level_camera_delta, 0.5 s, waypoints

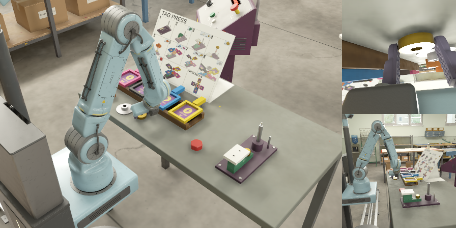R -103 935 1198, -27 86 44, -86 0 -52, 43. Base. Camera 952, 0 62 79, 100 0 0

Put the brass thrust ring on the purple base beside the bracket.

R560450470500519500490 B500501500
